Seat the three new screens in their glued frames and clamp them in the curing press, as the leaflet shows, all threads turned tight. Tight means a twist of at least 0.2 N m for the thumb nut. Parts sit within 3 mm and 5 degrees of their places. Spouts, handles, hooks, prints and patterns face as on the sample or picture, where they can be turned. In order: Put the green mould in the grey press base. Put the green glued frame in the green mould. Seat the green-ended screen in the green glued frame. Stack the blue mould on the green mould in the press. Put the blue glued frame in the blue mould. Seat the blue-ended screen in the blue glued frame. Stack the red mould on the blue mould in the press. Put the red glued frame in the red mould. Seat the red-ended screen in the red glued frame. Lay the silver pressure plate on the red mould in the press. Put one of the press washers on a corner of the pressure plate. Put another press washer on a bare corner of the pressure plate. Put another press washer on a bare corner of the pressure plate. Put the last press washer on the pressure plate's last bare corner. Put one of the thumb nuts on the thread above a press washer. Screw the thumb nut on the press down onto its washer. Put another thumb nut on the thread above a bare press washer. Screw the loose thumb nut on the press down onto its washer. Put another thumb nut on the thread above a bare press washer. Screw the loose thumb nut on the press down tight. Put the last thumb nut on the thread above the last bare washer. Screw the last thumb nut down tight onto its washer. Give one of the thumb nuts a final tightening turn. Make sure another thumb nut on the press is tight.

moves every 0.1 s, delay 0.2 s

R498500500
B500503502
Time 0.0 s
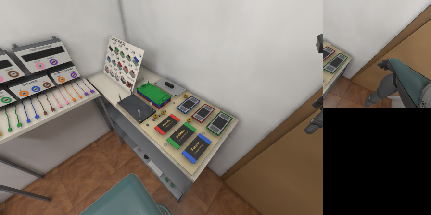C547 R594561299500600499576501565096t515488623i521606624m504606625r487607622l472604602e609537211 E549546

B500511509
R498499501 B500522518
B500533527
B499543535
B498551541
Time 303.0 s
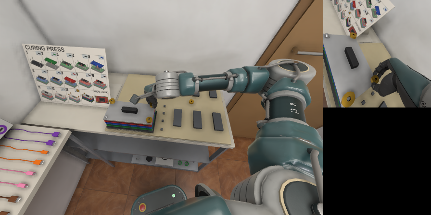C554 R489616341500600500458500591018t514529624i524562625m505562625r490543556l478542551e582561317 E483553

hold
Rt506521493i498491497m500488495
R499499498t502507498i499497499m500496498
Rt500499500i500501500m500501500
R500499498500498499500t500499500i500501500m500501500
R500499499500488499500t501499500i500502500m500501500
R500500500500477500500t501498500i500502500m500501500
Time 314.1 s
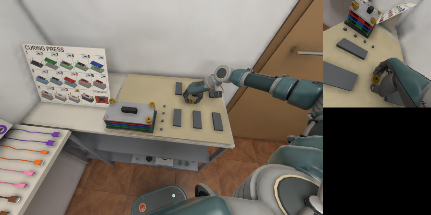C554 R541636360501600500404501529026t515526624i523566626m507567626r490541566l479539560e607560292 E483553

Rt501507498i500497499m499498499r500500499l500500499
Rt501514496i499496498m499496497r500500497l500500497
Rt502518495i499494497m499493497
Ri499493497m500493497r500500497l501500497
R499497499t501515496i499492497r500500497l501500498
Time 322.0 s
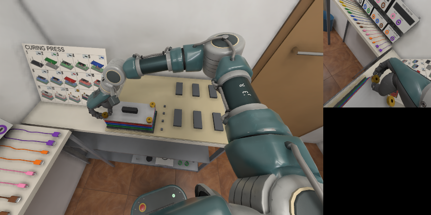C554 R438616326499600500401499488020t514529624i523563625m506565625r490543556l478541551e541545329 E483553

R500500498500531500500t503508498m500494498e502524502
R500500499500536500500t503510497i499493498m500493497
R500500499500547500500t503511497
R499500498500555499500t502511497i499491498m500492497
R499499498500558499500t502512497
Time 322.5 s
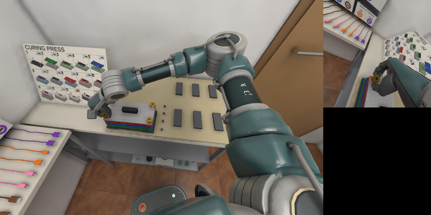C554 R438616326499600500409499541020t515530624i524564625m507565625r490543556l478541551e541550329 E483553

R499500499500559499500t501507499i499495499m500495499e452541493
R499500498501560499500t500501500i499500500m500499500e449539489
R499500498500542499500t501500500i500502500m500501500e461506491
R499500498501496498500t500499500i500502500m500502500
R501500498501458499500t501498499i500503499m500502499
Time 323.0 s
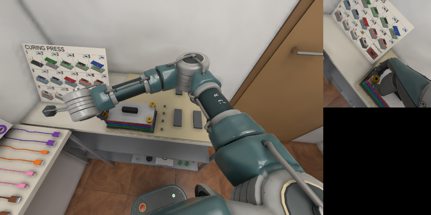C554 R438616326499600500492500600021t514529624i524563626m507565625r490543556l478541551e519563327 E483553

R503499499500443499500i500503500m500502500
R503499499500443499500t500498500i500503500m500502500
R501500499501446500500i500502500m500501500e543495502
R500500499501449500500i500502500r500499502l500499501
R499500500500455500500
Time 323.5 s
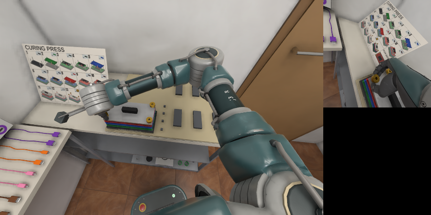C554 R438616325500600500437500577027t515527623i524568625m507569625r490543556l478541551e533558330 E483553

R499500500500461500500r500499502l501499502
R499499500500464500500r500500502
R500499500500465500500t500499500r500500503l500500502
R500499500500464500500r500500504l500500502e494518500
R499500500500463500500l500499505e489536498
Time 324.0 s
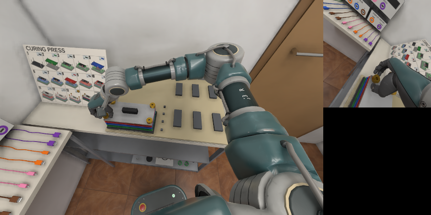C554 R438617326500600501400500507029t515526624i524569625m507569625r490542559l478540553e543556330 E483553

R498499500500459500500l501499504e478547495
R499500500500452499500r500500502l501499504e463538493
R500502499501446499500t500504500i500495500m499496500r500499503
R499500498501443499500m499495500
R498499499501441499500t500504500i500495500m500495500r500499502
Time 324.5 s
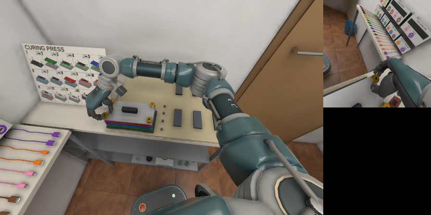C554 R438616326500600500422500437030t515525624i524569625m507569625r490541563l479539558e534571328 E483553

R498500499501440499500t501500500i500499500m500499500e437481486
R499500499501459498500t501505499i499497499m500498499r500500499l500500499e457471490
R500499499501504499500t501512497i499494498m500496498r500500497l500500497e502481504
R502499500501542500500t500515496i499493498m500495498l501500497
R504499500500557501500m500496498r500500497
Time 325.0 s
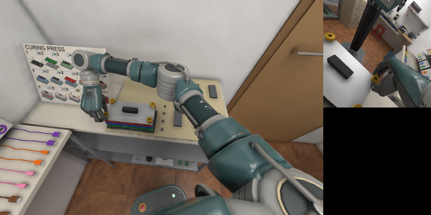C554 R438616326500600500509500400023t516527624i524565626m506565625r490540566l479539559e507565323 E483553

R503499499500559501500t504514496i499493498m500495498r500500497l501501497
R502499498500556501500
R501499498500552501500r500500497l500500498e543491504
R501499497500546501500t507512497r500501497l500500498
R501499497500541501500
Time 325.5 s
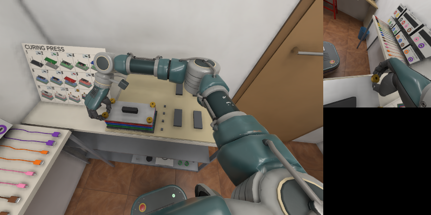C554 R438616326500600500426500433019t512531623i524565625m506564624r490540561l479540555e533566328 E483553

R500499497500539501500
R500499496500538501500t506511497r500501498l500501498e508491500
R500499496500538501500e503497500
R499499496500538500500e494503500
R499499496500542500500t505510497r500501499l500501499e485506500
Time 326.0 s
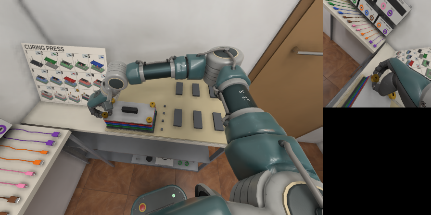C554 R438616326500600500400500504019t513531624i524565625m506564625r490541558l479540552e544559329 E483553

R498499496500547501500e476508500
R498498496501551501500e464508499
R497498496501555500500e453507497
R496499497500558500500t503506499i499495499m500497499e446508493
R496499497500559500500t500501500i500499500m500499500e445508489
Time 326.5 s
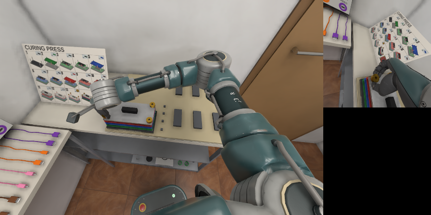C554 R438616326500600500435500576019t514531624i524566625m506564624r490542556l478541551e535562329 E483553

R497498497501548500500t500499500i500501500m500501500e454499489
R497499497502525500500i500502500m500502500
Rt501498500i500503500m500501500
R500499499t500497500i500503500m500501500
Rm500501499
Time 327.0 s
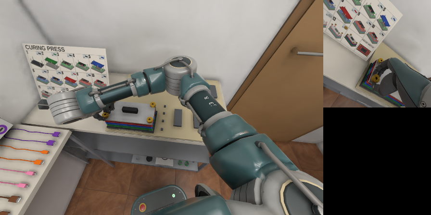C554 R438616325500600501515499599023t514529624i524567626m506567625r490542556l478541551e513564326 E483553

Rt500499500
hold
R499499500
hold
Rt500499500m500500501r500499502l500499501
Rr500497503l501498505
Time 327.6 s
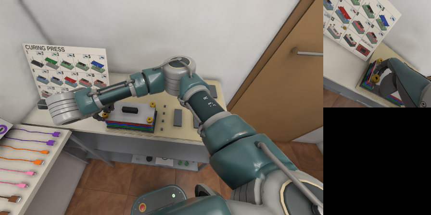C554 R438616326500600501516499599028t514527624i524570626m506568624r490542556l478541551e512563325 E483553

Rt501498501m500501501r500498506l500499504
R499500499500498500500i499500500l500499503
R500500499500478500500r500500503l500499504e518491506
R501500500500455500500r500500502l501499504
R502499500500444500500r500500502e551487511
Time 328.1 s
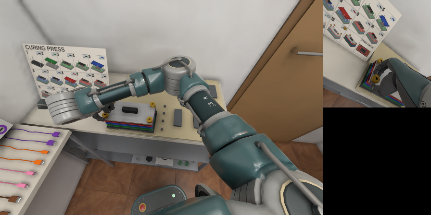C554 R438616326500600501515499599030t515525625i524570626m506569625r490540562l478540555e513563325 E483553

R502499499500441500500r500500502
R501499499501444500500r500500502l500500501
R500499499501448500500
R499499499500453500500e525483501
R500500499500459501500
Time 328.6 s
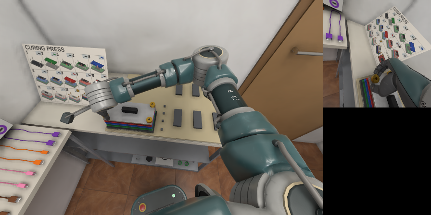C554 R438616326501600501422500562030t515524625i523570626m506569625r490540565l479539559e539557330 E483553

R500499500500464501500
R500499500500465500500
R499499500500465500500
R498500499500465500500e494528499
R499500499500464500500e486541498
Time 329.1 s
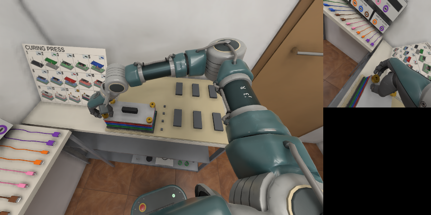C554 R438616326500600501400500501030t515524625i523570626m506569625r490540565l479539559e543553330 E483553

R499500500500457500500e474549494
R499500500501449499500t500503500i500498500m500499500
R499500499501444499500t500506500i500494500m500495500
R498500499501442499500
R499500499501441499500t500502500i500499500m500499500
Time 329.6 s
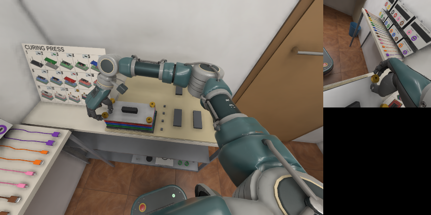C554 R438616326500600501435500424028t515526625i523569626m506569625r490540565l479539559e526571327 E483553

R499500499501442498500t500507498i500497499m500498499l500501499e439481484
R499499499501476498500t501512496i499494498m500496498r500500497l501500497
R500499499501523499500t501513496l501501497
R503500500501551501500i499493498m500496499r500500497e551509515
R503499499501558501500t502513497i499493498r500500497l501500498
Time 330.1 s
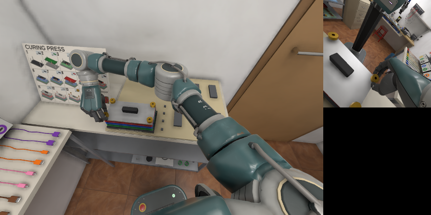C554 R438616326500600500508500400021t515530624i524566626m506564625r490540565l479539558e507566323 E483553

R502499498500558501500t504514497i499492498m500495499l500500498
R502499498500556501500t505513496r500500497l500500498e551499505
R501499498500551501500t506512496i499493498m500496498r500500497l500500498
R501499497500546501500t506509498i499494499m500497499l500501498
R500499496500542501500t505507499i499495499r499501498l500501498
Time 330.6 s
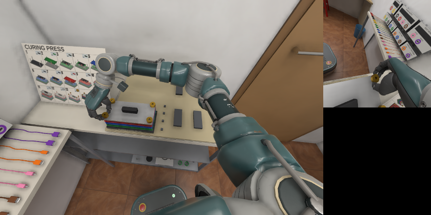C554 R438616326500600501415501447019t512531624i524566625m506564625r491540560l479540554e539568328 E483553

R500499496500541501500t505508498i499494498e512501499
R499499496500541501500t505508498l500501499
R499499497500541501500t505506499i499495499m500498499r500502499l500501499
R498499496500543501500
R497499496500548500500i499494499
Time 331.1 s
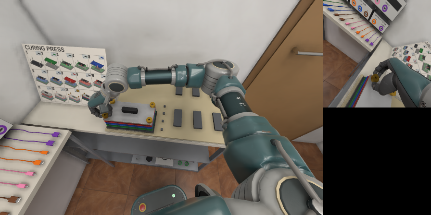C554 R438616326500600500403500523020t514531624i524566625m506564625r490541557l478541552e544568328 E483553

R497499497501552500500t504507498
R497499497501556500500t504506498i499495499e453508496
R496499497501559500500t502504499i499498499m500499499e446506493
R496499497501559500500t500501500i500501500m500501500e443489492
R496499498502537500500t501500500e463466498
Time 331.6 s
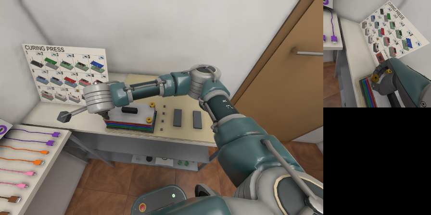C554 R438616326500600499452501588020t514530624i524566626m506564625r490542557l478542551e530572327 E483553

R498499499502491500500t500499500i500502500m500501500e504467506
R501498500501455500500t500498500i500503500m500501500
R502498500501443500500t500497500i500503500m500501499
R501499499501443500500t500496500i500503500m500503500
R500500499501446500500t500496500m500501500r500500501l500500501
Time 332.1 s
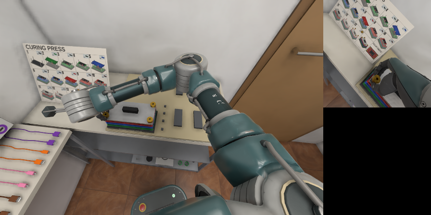C554 R438616326500600500473500596025t514528625i524568626m506567625r490542557l478542551e524562328 E483553

R500499500501450500500i500501500r500499502
R500499500500456500500t501500500i500499500m500500501r500498506l501498505
R499499500500460500500r500500504l500499503
R499499500500462501500m500501500r500500503l501497504
R499499500500463501500r500500502l501498503
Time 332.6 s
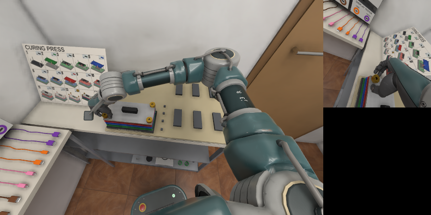C554 R438616326500600500406500533031t514524625i524570626m506569625r490541559l478541553e543559329 E483553

R500500500501463500500l501499503
R499500499501462499500r500500502e483527498
R499499499501456499500r500500502e472539495
R499501499500449499500t500501500i500499500r500500503l500501501
R499501500500444499500t500506500i500495500m500495500
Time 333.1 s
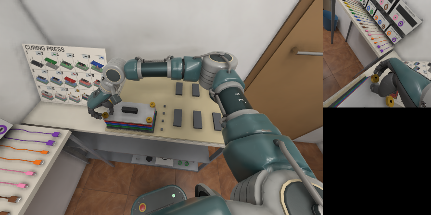C554 R438616326500600501407500464031t515524625i524570626m506570625r490541564l479538558e540564329 E483553

R498500499501442499500i500495500l500500501
R498500499501441499500i500495500m500495500
R499500498501441499500t500502499i500498499m500500499r500500499e440479485
R500499499501456498500t501508497i499495498m500498498r500500498l500500498e456475487
R500498500501480499500t501515495i499494498m500496498r500500497l501500497
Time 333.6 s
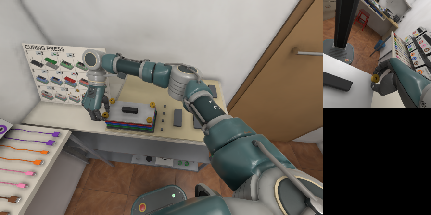C554 R438616326500600500482500402023t515529625i524566626m506565625r490541566l479539560e514570325 E483553

Rt501516495i499493498m500495498r500500497
Rt499510498i499495499m500497500r500500497l501501497
Rt500509498i499494499r500500497
Rm500497499r500500497l500500498
Rr500500497l500500498
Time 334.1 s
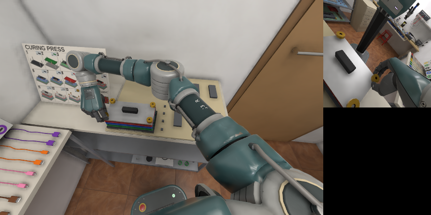C554 R438616326500600500521500402020t515530624i524566625m506565624r490541562l479539556e503564322 E483553

R501499499
Rt500508497i499495498r500501497l500501498
hold
Rt500508498l500501498
R501499499t500509498r499501498
R501499499500505500500l500501499
R501499499500526500500r499501499e524502509
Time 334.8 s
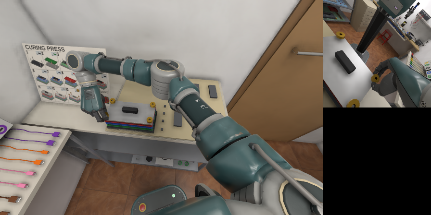C554 R438616326500600501521501402021t515530624i523566625m506565624r491541557l479541552e504564322 E483553

R502499499500548501500t501511497i500494499m500496499r500501499
R502499499500557501500e558505516
R502499499500558501500t503513496i499493498m500494498
R501499498500557501500t504514496i499493498m499493497
R501499498500554502500i498492498e548489504
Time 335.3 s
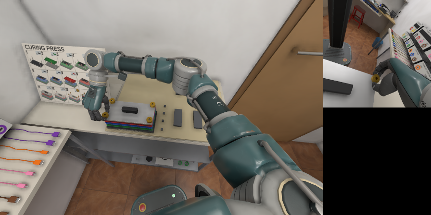C554 R438616326501600501454501411020t513531624i524565625m506565625r490543556l478542551e520565327 E483553

R501498498500547502500t505514496e534477503
R500499498500540501500
R500499498500536501500
R500499497500536501500
R499499497500536501500
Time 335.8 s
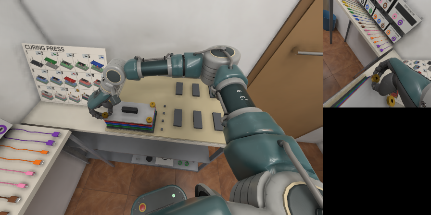C554 R438616326500600500402500480019t514531624i524565625m505565624r490543556l478542551e542558329 E483553

R499498498500537500500
R499498498500539500500
R499499498501544500500
R498499498501549500500
R498498498501554500500e461540496
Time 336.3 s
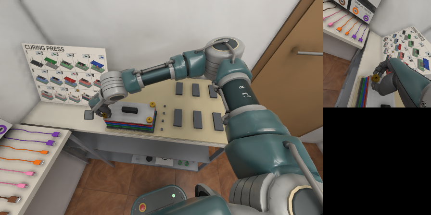C554 R439616326500600500412500548019t515531624i524566626m505565624r490543556l478542551e542553330 E483553

R498499499501557500500t502510497i499493498m500495498
R498499499500559500500t501503499i500498499m500498499e447519490
R498498499501551499500t499500500i500501500m500501500e451501490
R498498499501511499500t500499500i500502500m500502500
R500499499501467499500t501499500i500503500m500502500
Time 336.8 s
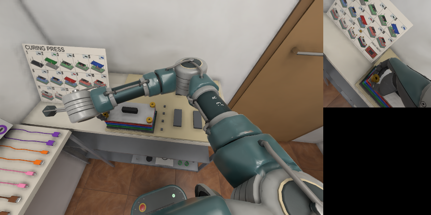C554 R438616325499600500495500600021t515530624i524566625m505565624r490543556l478542551e521566327 E483553

R502499500501445499500t501498500i500503500m500502500e548487510
R502499499501442500500m500502500
R500499499501445500500m500501500e547490504
R500500499500448500500t500498500r500499502l500499501
R499499500500453500500t500497500m501500501r500499503l500499503
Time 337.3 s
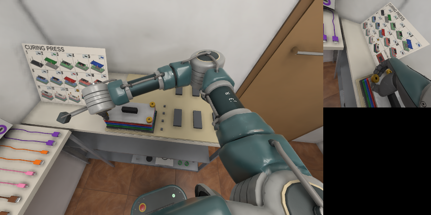C554 R438616325500600500434500575027t515528624i524569625m505569624r490543556l478542551e532561329 E483553

R499500500500459500500r500500505l501497504
R499500500500462500500r500499506l501499505
R500500500500463500500r500500504
R500499500501464500500m500501500l500500503
R499499500501463500500r500500502e488521499
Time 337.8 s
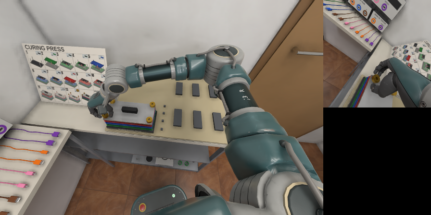C554 R438616326500600500400500504030t515525624i524569625m506569625r490541562l479539556e544558330 E483553

R498499499500460500500l500500502e480538496
R499501499500454499500e467538494
R500501499500447499500t500502500i500496500m500497500r500499502
R498500499501443499500t500504500i500495500m500495500
R498500499501441499500i500495500m500495500
